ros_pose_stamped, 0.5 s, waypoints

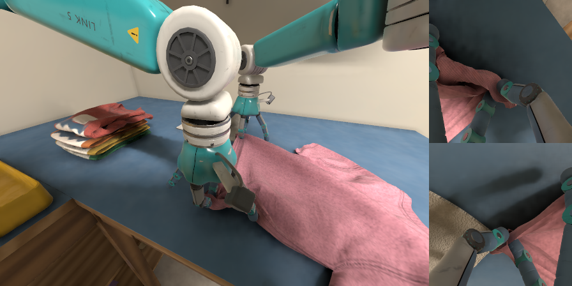R 596 -71 26, 0 0 -100, -94 34 0, 0, tips 0 2 121, 76 0 122, 0 16 121, -76 0 122. L 330 23 35, 0 0 -100, -94 34 0, 0, tips 0 4 124, 77 0 122, 0 -9 127, -83 0 119. Base. Head 3 32. Camera 167 4 252, 85 4 -52, 5 -100 0
right_pose: {position: {x: 0.5956, y: -0.0708, z: 0.0262}, orientation: {x: -0.576, y: 0.817, z: 0.002, w: 0.001}}
right_gripper: {position: 0.0000}
right_thumb: {thumb_x: 0.0000, thumb_y: 0.0021, thumb_z: 0.1207}
right_index: {index_x: 0.0759, index_y: 0.0000, index_z: 0.1219}
right_middle: {middle_x: 0.0000, middle_y: 0.0156, middle_z: 0.1211}
right_ring: {ring_x: -0.0757, ring_y: 0.0000, ring_z: 0.1216}
left_pose: {position: {x: 0.3298, y: 0.0225, z: 0.0350}, orientation: {x: -0.574, y: 0.819, z: 0.000, w: 0.000}}
left_gripper: {position: 0.0000}
left_thumb: {thumb_x: 0.0000, thumb_y: 0.0039, thumb_z: 0.1236}
left_index: {index_x: 0.0770, index_y: 0.0000, index_z: 0.1215}
left_middle: {middle_x: 0.0000, middle_y: -0.0094, middle_z: 0.1266}
left_ring: {ring_x: -0.0829, ring_y: 0.0000, ring_z: 0.1189}
base: {forward: 0.0000, left: 0.0000, turn_left: 0.000}
head: {pan: 0.050, tilt: 0.551}

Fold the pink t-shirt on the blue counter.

right_pose: {position: {x: 0.5959, y: -0.0711, z: 0.0263}, orientation: {x: -0.576, y: 0.817, z: 0.001, w: 0.001}}
right_gripper: {position: 0.0379}
right_thumb: {thumb_x: 0.0000, thumb_y: -0.0271, thumb_z: 0.1234}
right_index: {index_x: 0.0956, index_y: 0.0000, index_z: 0.1087}
right_middle: {middle_x: 0.0000, middle_y: 0.0290, middle_z: 0.1232}
right_ring: {ring_x: -0.0925, ring_y: 0.0000, ring_z: 0.1123}
left_pose: {position: {x: 0.3294, y: 0.0227, z: 0.0350}, orientation: {x: -0.574, y: 0.819, z: 0.001, w: 0.000}}
left_thumb: {thumb_x: 0.0000, thumb_y: -0.0242, thumb_z: 0.1009}
left_index: {index_x: 0.0767, index_y: 0.0000, index_z: 0.1217}
left_middle: {middle_x: 0.0000, middle_y: 0.0334, middle_z: 0.0855}
left_ring: {ring_x: -0.0843, ring_y: 0.0000, ring_z: 0.1172}
base: {forward: -0.0001, left: 0.0000, turn_left: 0.000}
head: {pan: 0.048, tilt: 0.551}
